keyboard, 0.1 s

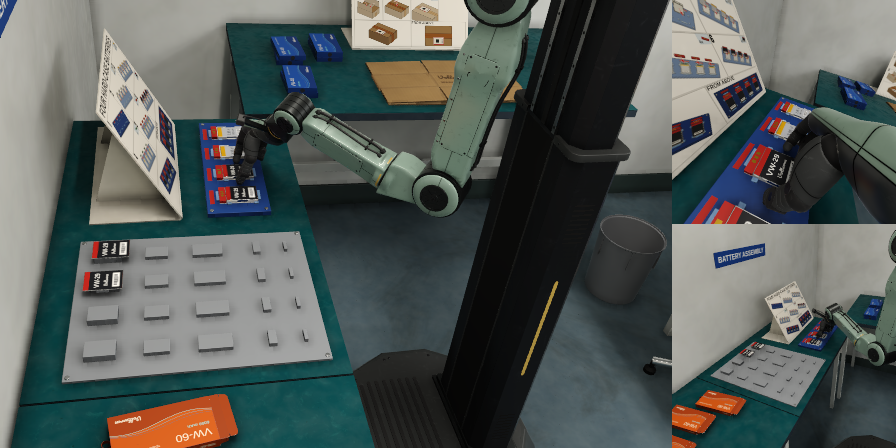R -146 885 1410, -35 93 -6, -21 -2 98, 46, tips 20 10 149, 20 98 150, 8 52 89, -13 48 80. Base. Camera 911, 6 59 81, 100 -9 0

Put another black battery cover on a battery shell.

> r3 x1 thumb 0 1 0
